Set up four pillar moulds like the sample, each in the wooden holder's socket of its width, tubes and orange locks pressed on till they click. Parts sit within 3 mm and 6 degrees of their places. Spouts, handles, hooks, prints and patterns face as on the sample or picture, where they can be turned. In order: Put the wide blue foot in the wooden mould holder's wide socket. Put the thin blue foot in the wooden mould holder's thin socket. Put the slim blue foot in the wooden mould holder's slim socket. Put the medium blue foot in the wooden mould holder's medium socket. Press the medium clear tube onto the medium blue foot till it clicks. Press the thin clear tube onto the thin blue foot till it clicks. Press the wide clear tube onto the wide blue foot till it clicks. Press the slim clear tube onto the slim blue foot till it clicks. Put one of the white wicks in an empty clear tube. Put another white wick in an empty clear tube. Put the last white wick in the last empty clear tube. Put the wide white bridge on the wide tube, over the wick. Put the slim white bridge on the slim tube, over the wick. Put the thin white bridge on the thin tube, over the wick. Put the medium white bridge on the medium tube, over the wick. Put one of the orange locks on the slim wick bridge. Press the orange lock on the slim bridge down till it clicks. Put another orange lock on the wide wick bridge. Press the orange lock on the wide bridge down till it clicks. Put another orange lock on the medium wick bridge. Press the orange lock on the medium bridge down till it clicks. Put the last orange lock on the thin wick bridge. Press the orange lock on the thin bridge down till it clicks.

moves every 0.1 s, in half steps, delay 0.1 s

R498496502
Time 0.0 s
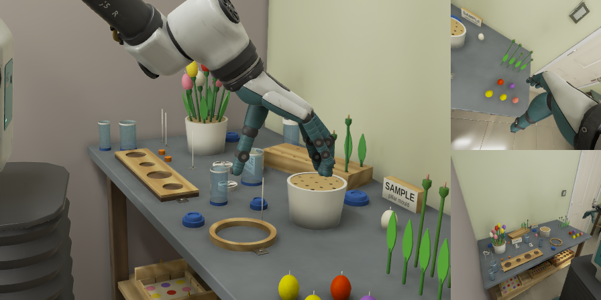C516 R521569464500600500598500517096t515488623i521606624m504606625r487607622l472604602e434483422

hold
Ri501500500r500489501l500498501
Ri502500500m501500500r500458494l502476507
Ri502500500m502500500r502437467l506446496
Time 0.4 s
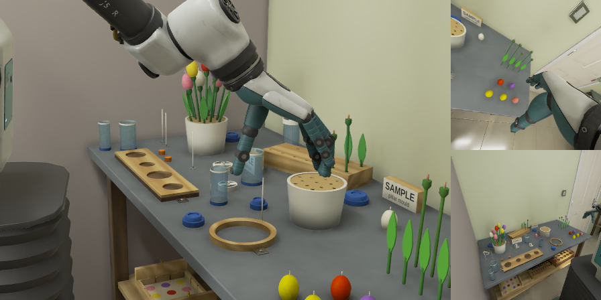C516 R521568464500600500598500517096t515488623i522605624m504606625r487599622l472602603e434483422

Rm502500500r503449447l507439468
Rr502477457l505461455
Rl501489465
Rr500500496l500500486
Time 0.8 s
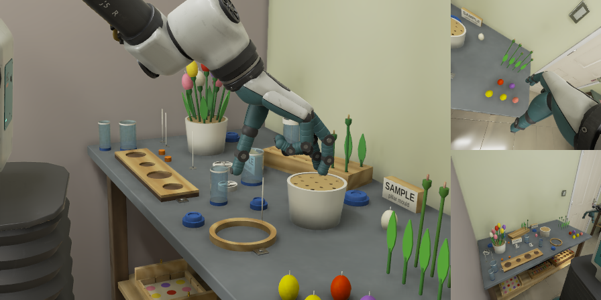C516 R521568464500600500598500517096t515488623i523606624m506606625r490540572l479537570e434483422

Rr500500498l501500497
R498492502r500500498l501500498
R496482502r500500498e498490496
R496468504r500500498l500500498e496476496
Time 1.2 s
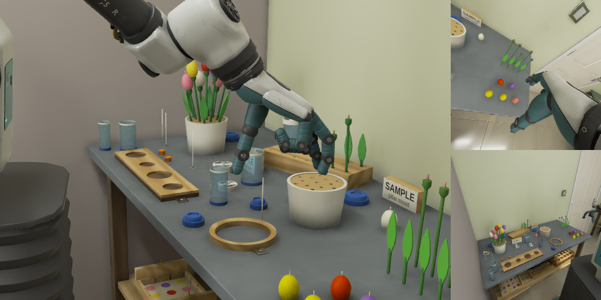C516 R521568464500600500598500517096t515488623i523606624m506606625r490539569l479538562e433483422

R496454504500500498500r500500498e498460500
R498450502l500500499e498454504
R498444502l500501499e495448510
R498448502r500501499e495450510
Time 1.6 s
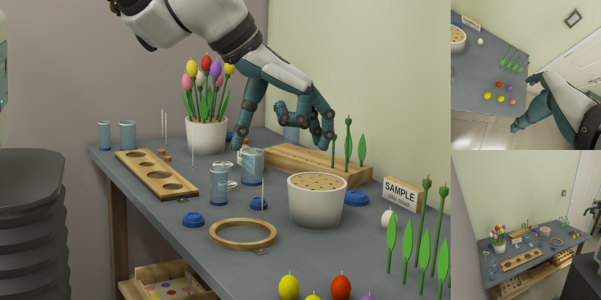C516 R520558464501600501598499517096t515488623i523606624m506606625r490539567l479538561e432474424

R500456502e500458502
R500460502e502460498
R500458502e500458500
R498456502e500458502
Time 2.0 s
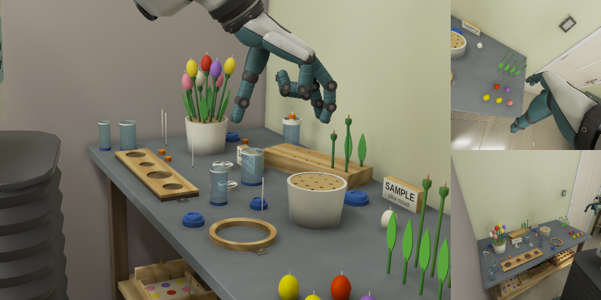C516 R520549464500600501598500517096t515488623i523606624m506606625r490540566l479539560e432464426

R498458502e500462498
R498458502e502462498
R500460504e502462498
R500460504e502462498
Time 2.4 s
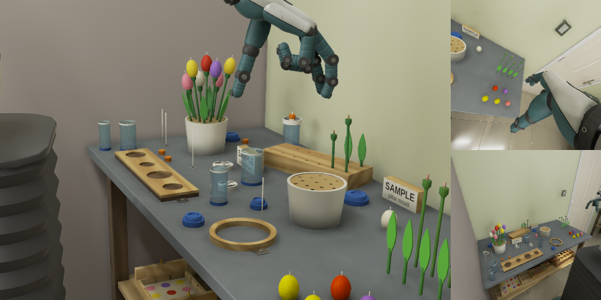C516 R520540464500600500598500517096t515488623i523606624m506606625r490540566l479539560e432454427

R498460502e502462498
R498460502e502464496
R498460502e502464496
R500464502e504466494
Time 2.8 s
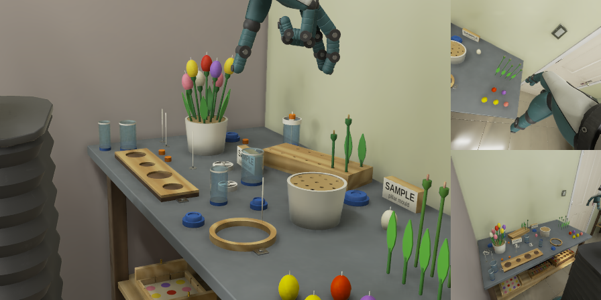C516 R521532464500600501598500517096t515488623i523606624m506606625r490540566l479539560e432446428

R500472502e509472489
R500482502500500500500e507484489
hold
hold
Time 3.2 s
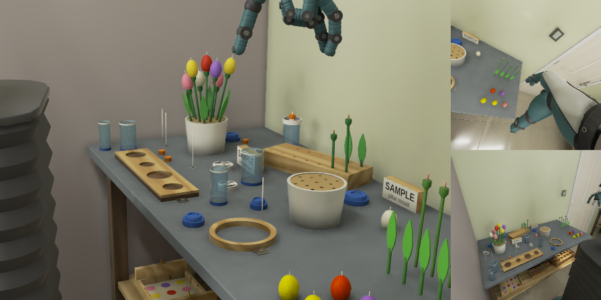C516 R521527464500600500598500517096t515488623i523606624m506606625r490540566l479539560e433439427

hold
hold
hold
hold
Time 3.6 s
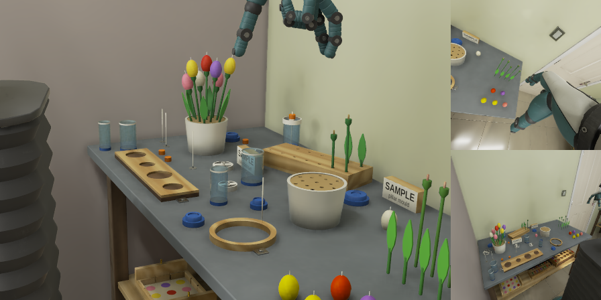C516 R521528464500600500598500517096t515488623i523606624m506606625r490540566l479539560e433439427

R498496502
R498496498
R500494494498498498500
R503492490496498496500
R503492488496498496500
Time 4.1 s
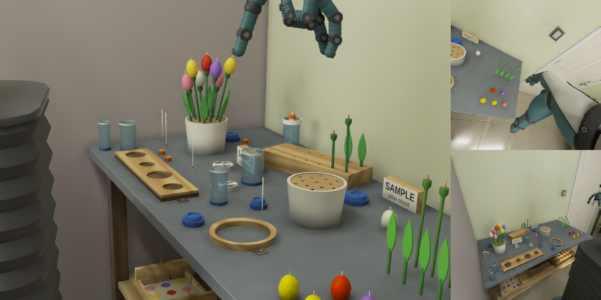C516 R521528463501600500598499518096t515488623i523606624m506606625r490540566l479539560e433440426

R503492486498496496500
R503490482497496494500
R506490478497496492500
R506490474497496492500
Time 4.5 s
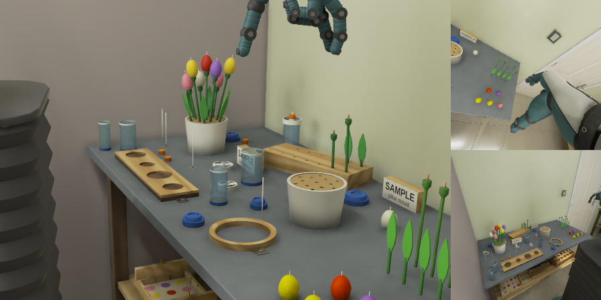C516 R522527459504600498598496520096t515488623i523606624m506606625r490540566l479539560e431443421

R506492470495496492500
R506492470493496491500
R507492468493496491500
R507494466493496489500
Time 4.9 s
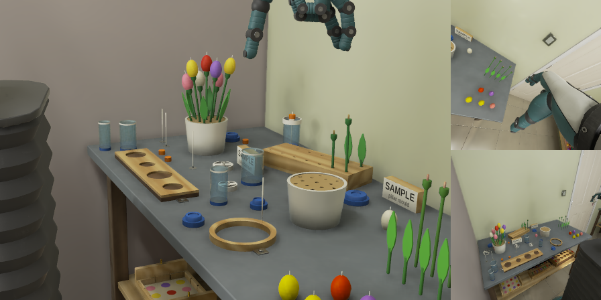C516 R524525452511599495597491523096t515488623i523606624m506606625r490540566l479539560e429450412

R509496465493496489500
R509498461493498489500
R509500459493498489500
R507502458491498487500
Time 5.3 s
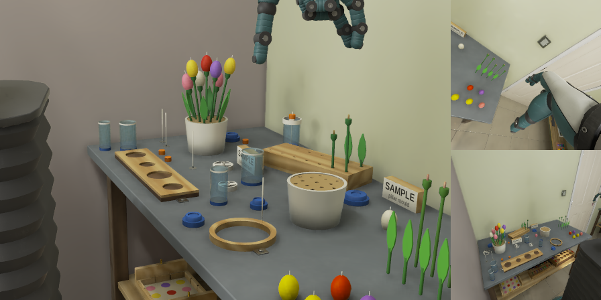C516 R526525444518598490595485526096t515488623i523606624m506606625r490540566l479539560e426461403

R507504458491498487500
R507508460491500489500
R507512460489502489500
R507514460489502489500
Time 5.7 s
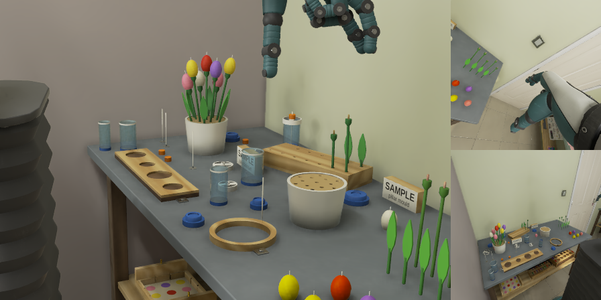C516 R528526434527595485593478529096t515488623i523606624m506606625r490540566l479539560e423478394

R507518462491502491500
R507522464491502493500
R505526468489504493500
R504528472489506493500
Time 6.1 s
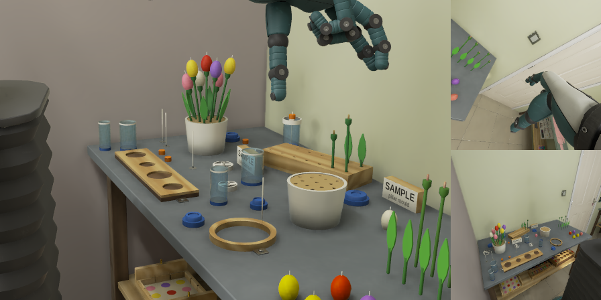C516 R530531425533592477592474529096t515488623i523606624m506606625r490540566l479539560e421498390

R504532476490506495500e501608512
R503534482490506497500e502610520
R503538488490506497500
R503540492492506499500
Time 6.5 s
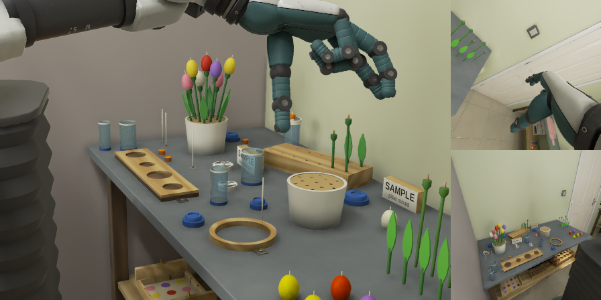C516 R531538419535589470592473527096t515488623i523606624m506606625r490540566l479539560e421520393

R502538496494508502500
R504536500496510502500
R505534506500512502500
R507532511504514504500
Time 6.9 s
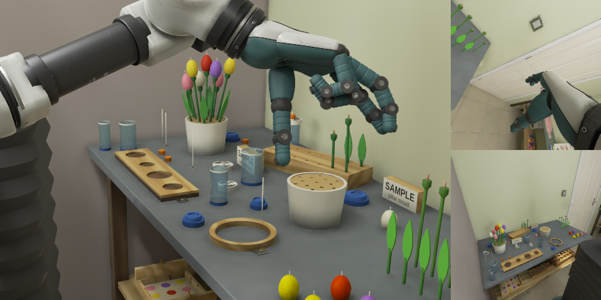C516 R531546417533587464594474523096t515488623i523606624m506606625r490540566l479539560e424541402

R509526515508516505500
R510524521510518503500
R512522527512518503500
R515518535516518505500
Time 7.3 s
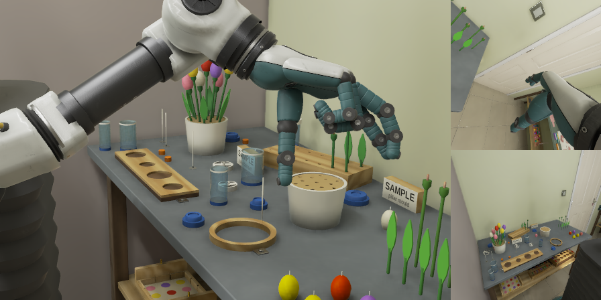C516 R533553419526590465596476511096t515488623i523606624m506606625r490540566l479539560e430556416

R517512541518518505500
R516508549518516505500
R516504555517514507500
R513500557517512507500
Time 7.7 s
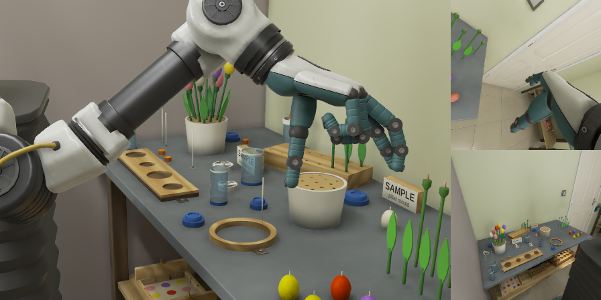C516 R536557428519595474598479495096t515488623i523606624m506606625r490540566l479539560e440563433

R513498561515512507500
R511496565515510507500
R509492565513506509500
R505488563511506507500
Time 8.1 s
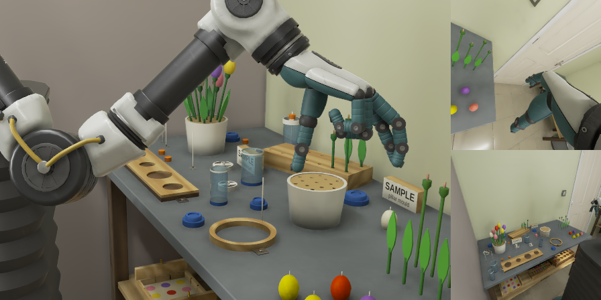C516 R539558441512598485598486485096t515488623i523606624m506606625r490540566l479539560e449565450

R503486562511504507500
R503484560511504507500
R501482556509502507500
R500484550507502507500
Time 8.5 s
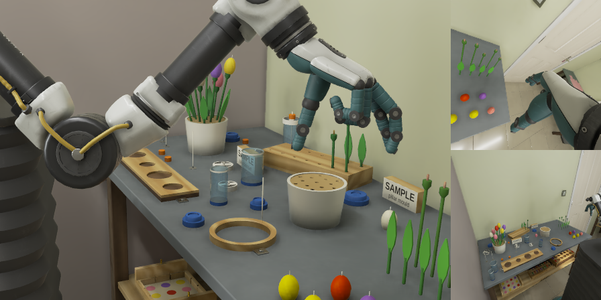C516 R541556454506600493598493481096t515488623i523606624m506606625r490540566l479539560e455562464

R498484544506500504500
R499484540506500504500
R497486534
R498488526504500502500
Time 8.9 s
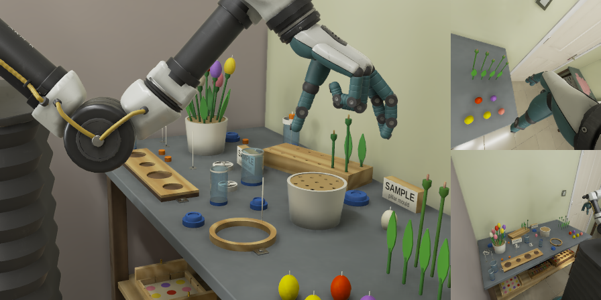C516 R541553464502600498598498480096t515488623i523606624m506606625r490540566l479539560e459559472

R496492520
R497494512
hold
hold
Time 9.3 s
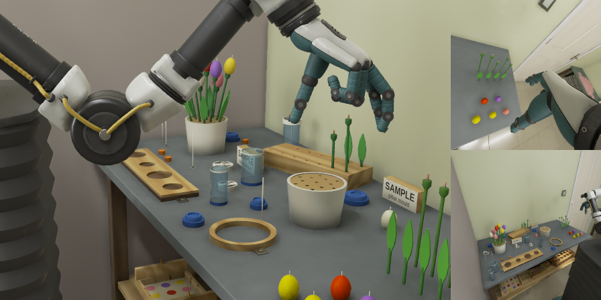C516 R541552468500600500598500480096t515488623i523606624m506606625r490540566l479539560e459558476

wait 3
R494494503
R494492503
hold
hold
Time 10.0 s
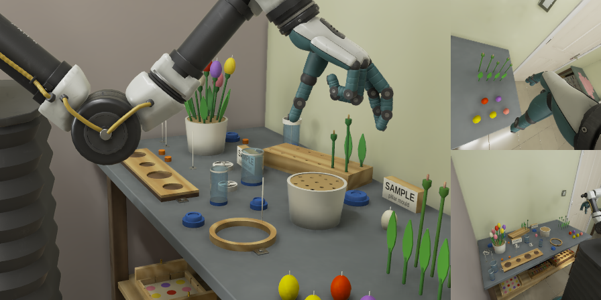C516 R540552468500600500598500480096t515488623i523606624m506606625r490540566l479539560e459558476

hold
R498506502t500511501i500485501m500488500
R498514502
R496512502t500513501i501488500m500488500
Rt500505500m500495500
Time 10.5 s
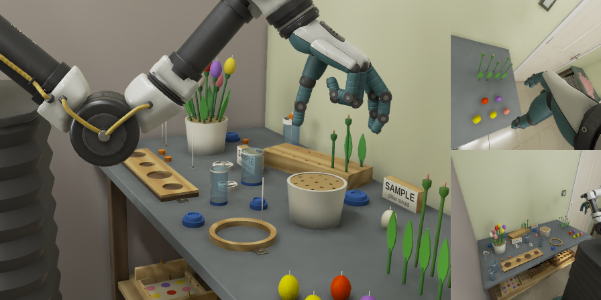C516 R540553468500600500598500480084t515496624i523593626m506597625r490540566l479539560e459559476

Rt500501500m500499500
Rt500507500i500497500m500497500r500500499l500500499
Rt500501500i499500500m500499500 B500500501
Rt500507501i499497501m500496500r500500499 B503501507
Rt500499500i500502500m500499500r500500501 B508504520
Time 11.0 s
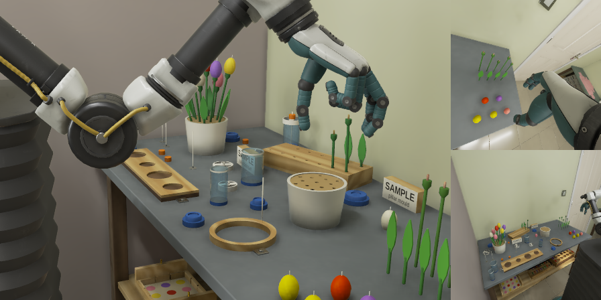C516 R540554468500600500598500480070t515505624i524588625m506591625r490540566l478539559e458559476

Rr500500501 B513507535
Rl501500501 B517509548
B521511558
B524513565
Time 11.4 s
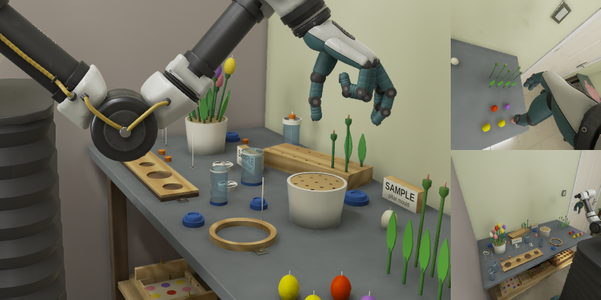C516 R548554487501600500599499489071t515504625i524590625m506590625r490540566l479539559e466559487

B525514569
R498496502 B525515572
B525515572
B524513565
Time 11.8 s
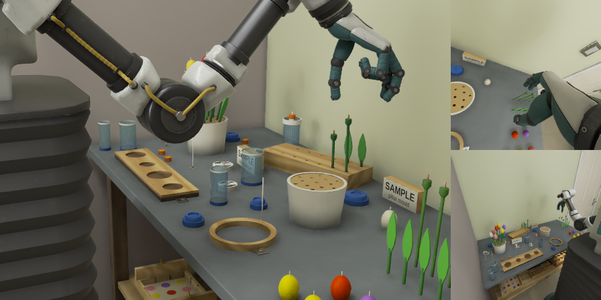C516 R561554530500600500599500511071t515504625i524590625m506590625r490540567l479539560e480559512

B522512559
B518510549
B513507538
B508504523
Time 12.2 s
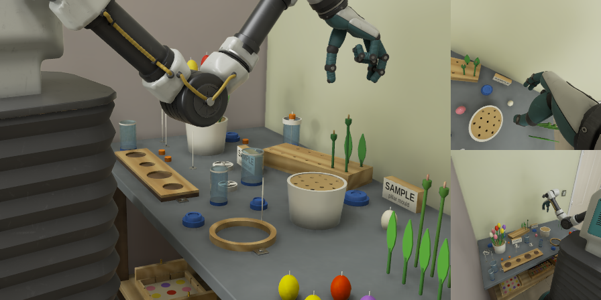C516 R563554568500600500596500528071t515504625i524590625m506590625r490540567l479539560e487559536

B503502510
hold
hold
hold
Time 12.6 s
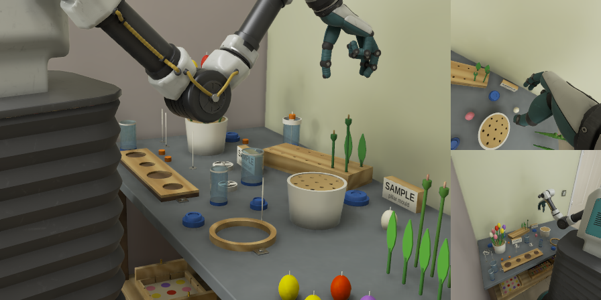C516 R562554577500600500595500533071t515504625i524590625m506590625r490540567l479539560e488560541

hold
hold
hold
hold
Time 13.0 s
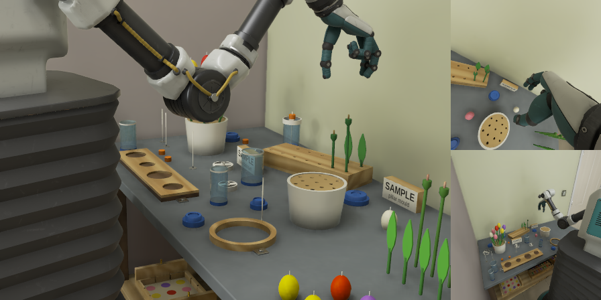C516 R562554577500600500595500533071t515504625i524590625m506590625r490540567l479539560e488559541

hold
hold
hold
R502518506500494500500
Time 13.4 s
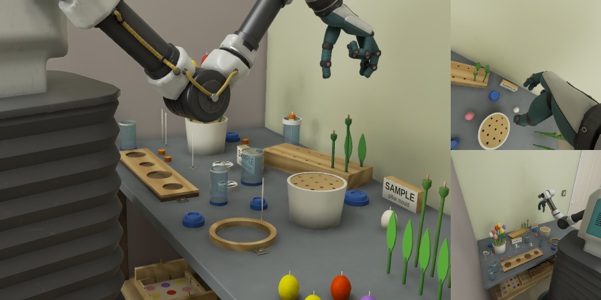C516 R562554576500600500595500533071t515504625i524590625m506590625r490540567l479539560e488559541

R507542515500486500500
R512570521500476500500
R516586523500472500500
R518594526500470500500
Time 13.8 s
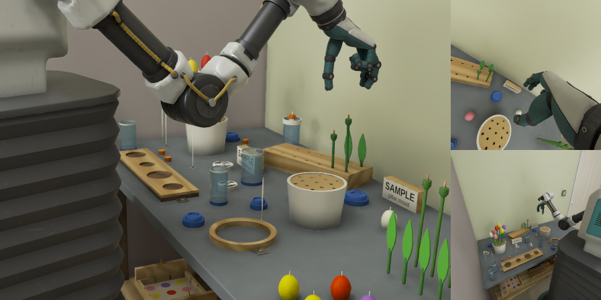C516 R564563579500600500591500542071t515504625i524590625m506590625r490540567l479539560e487562538

R518596526502470498500
R518598526502470498500
R518598526500470500500
R518598526500470500500
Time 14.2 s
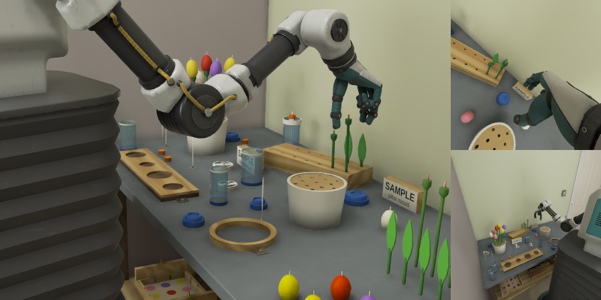C516 R569584585500600500580500561071t515504625i524590625m506590625r490540567l479539560e485565534

R518598526502470498500
R516596525502472498500
R514590523500474498500
R509572517500482498500
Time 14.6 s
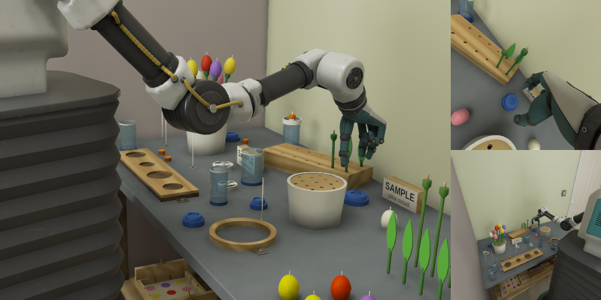C516 R573605590499600500565500576071t515504625i524590625m506590625r490540567l479539560e488563534

R503550508502490498500
R500524504
R498504500500498498500
R498494502
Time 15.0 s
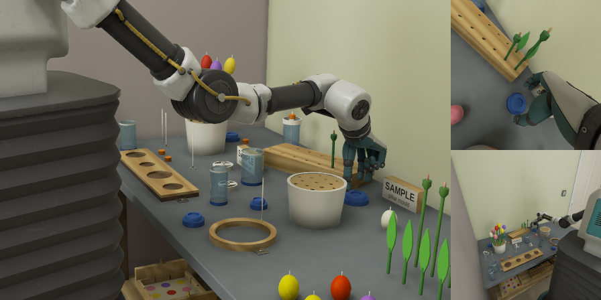C516 R575618592500600500557500582071t515504625i524590625m506590625r490540567l479539560e491559537

hold
hold
hold
R498516498
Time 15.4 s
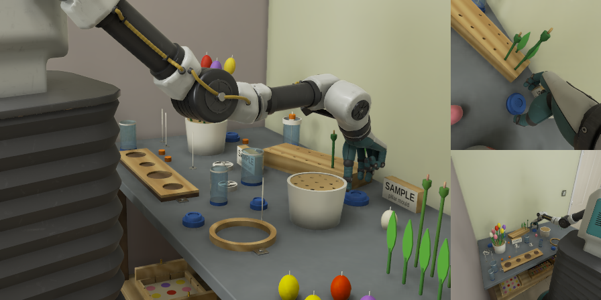C516 R575618592500600500557500582071t515504625i524590625m506590625r490540567l479539560e491559537

R498536498
R498540498
R498528500
R498512500
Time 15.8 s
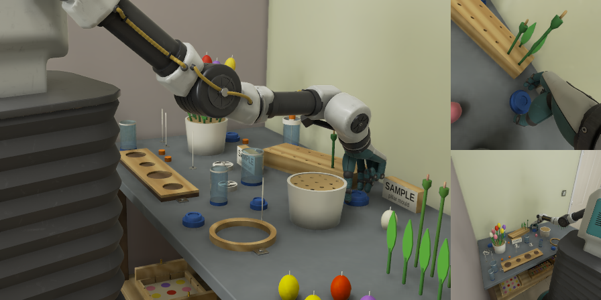C516 R575625592500600500557500582071t515504625i524590625m506590625r490540567l479539560e493557538

hold
R496496500
hold
Rt500505500i500494500m500494500
Rt500511500i500488500m500488500
Rt500511500i500488500m500488500
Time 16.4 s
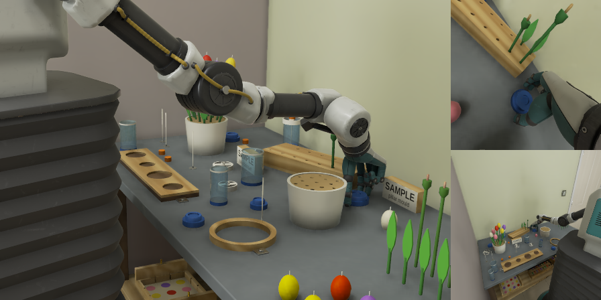C516 R575626592500600500557500582069t515505625i524589625m506589625r490540567l479539560e493556539

Rt500510500i500495500m500495500
Rt500501500i499500500m500500499r500500499
Rt500506500i499498500m500498499r500500498l500500499
Rt501509499i499495500m500495499r500500497l500500497
Rt501511499i500494499m500494499r500500497
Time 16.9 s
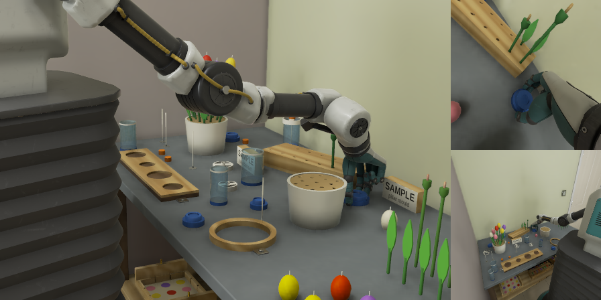C516 R575626592500600500557500582055t515511625i523581625m506581625r490540565l479539559e493556539

Rt501512499i500493499m500493499r500500497l501500497
Rr500500497l501501497
Rt500512499r500500497
Rr500500497l500500498
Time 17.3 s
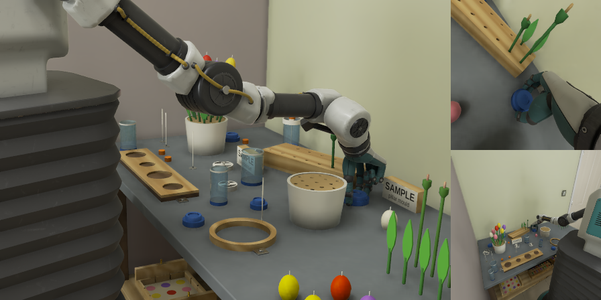C516 R575626592500600500557500582053t515512625i524580625m506580625r490540562l479540555e493556539

Rr500500497l500500498
hold
R496492500r500501498l500501498
R494472500
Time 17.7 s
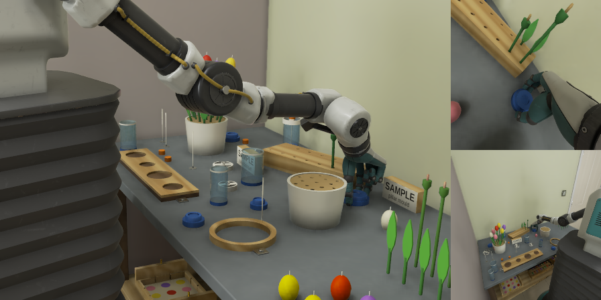C516 R575626592500600500557500582053t515512625i524580625m506580625r490540559l479540553e493556539

R490450499
R480428498r500501499l500501499
R466416497
R452412496
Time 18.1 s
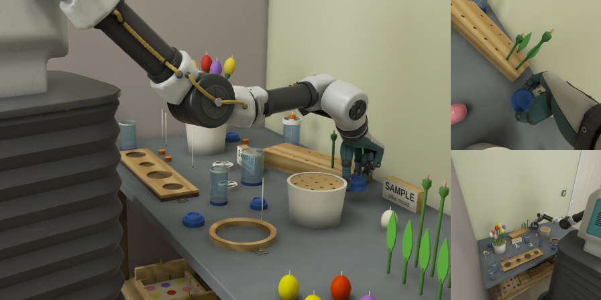C516 R573615592501600500557499582053t515512625i524580625m506580625r490541557l478541552e490561536

R442414495r499501499
R430434494
R420456493
R426478494500500502500
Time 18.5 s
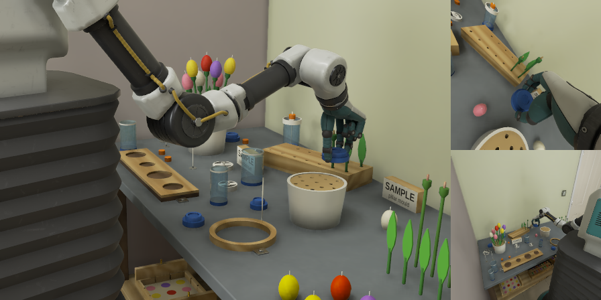C516 R560600590501600500557499582053t515512625i524580625m506580625r490542556l478542551e481569532

R442490495
R464496497
hold
hold
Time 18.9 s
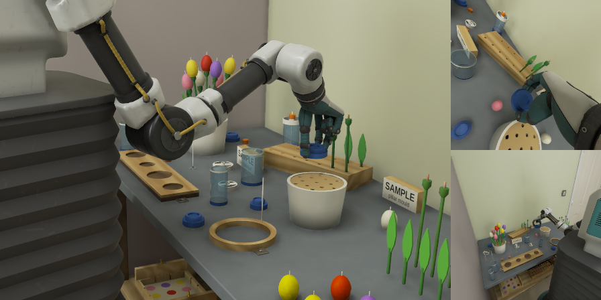C516 R550598589500600500557499582053t515512625i524580625m506580625r490542556l478542551e472574530

hold
hold
hold
B499501502
B492503511
